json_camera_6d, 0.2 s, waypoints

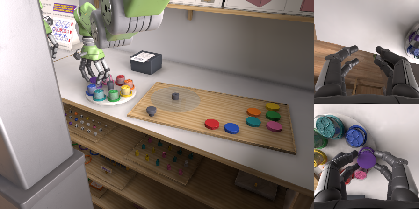R -259 -109 1005, -1 86 52, -88 -25 40, 36, tips 19 -27 146, 18 26 145, -18 26 146, -18 -27 146. L -465 -201 989, -1 86 51, 96 16 -25, 40, tips 18 28 147, 18 -28 147, -18 -28 146, -18 28 147. Base. Camera 1277, 1 -86 -52
{"right": {"position": [-0.259, -0.109, 1.005], "rotation": [-0.471, 0.451, -0.758, -0.882, -0.249, 0.400], "gripper": 0.036, "thumb": [0.019, -0.027, 0.146], "index": [0.018, 0.026, 0.145], "middle": [-0.018, 0.026, 0.146], "ring": [-0.018, -0.027, 0.146]}, "left": {"position": [-0.465, -0.201, 0.989], "rotation": [0.292, -0.489, 0.822, 0.956, 0.159, -0.245], "gripper": 0.040, "thumb": [0.018, 0.028, 0.147], "index": [0.018, -0.028, 0.147], "middle": [-0.018, -0.028, 0.146], "ring": [-0.018, 0.028, 0.147]}, "base": [0.000, 0.000, 0.000]}

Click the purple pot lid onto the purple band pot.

{"right": {"position": [-0.258, -0.112, 1.003], "rotation": [-0.472, 0.452, -0.757, -0.882, -0.250, 0.400], "gripper": 0.060, "thumb": [0.018, -0.037, 0.147], "index": [0.018, 0.039, 0.146], "middle": [-0.018, 0.038, 0.147], "ring": [-0.018, -0.037, 0.147]}, "left": {"position": [-0.465, -0.201, 0.989], "rotation": [0.292, -0.489, 0.822, 0.956, 0.159, -0.245], "gripper": 0.040, "thumb": [0.018, 0.029, 0.147], "index": [0.018, -0.027, 0.147], "middle": [-0.018, -0.028, 0.146], "ring": [-0.018, 0.029, 0.147]}, "base": [0.000, 0.000, 0.000]}
